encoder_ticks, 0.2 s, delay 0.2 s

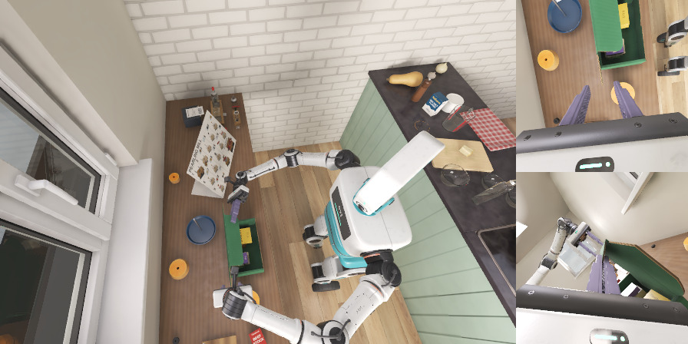R joints 46 32 -47 66 -24 59 -44, 593 -58 213, 20 96 20, 59 5 -81, 2. L joints 107 35 -97 61 -68 87 -60, 605 225 243, 11 -27 -96, -99 -7 -9, 52. Torso joints 387. Base. Camera 513 319 1306, -5 -50 -87, -100 9 0
2575,2414,1514,2796,1778,2721,1545,2,3271,2451,941,2743,1278,3038,1363,52,387,0,0,2048

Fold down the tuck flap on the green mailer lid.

2576,2438,1500,2840,1781,2677,1610,0,3271,2451,941,2744,1278,3038,1363,52,387,0,0,2048
